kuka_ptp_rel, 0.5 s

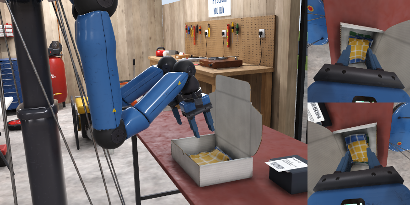R joints -21 -4 128 -6 -107 -73, 421 -109 176, 30 1 -95, -95 -3 -30, 47. L joints -30 -2 125 -10 -108 -63, 416 61 177, 30 1 -95, 95 2 30, 47. Torso joints 725. Base. Camera 3 -1105 527, 23 95 -22, 97 -25 -5

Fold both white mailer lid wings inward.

R: PTP_REL {A1 27.48, A2 8.27, A3 -3.53, A4 25.33, A5 -6.40, A6 -13.11}
R: GRIP(38.8)
L: PTP_REL {A1 29.06, A2 4.51, A3 0.48, A4 27.33, A5 -4.74, A6 -14.32}
L: GRIP(38.9)
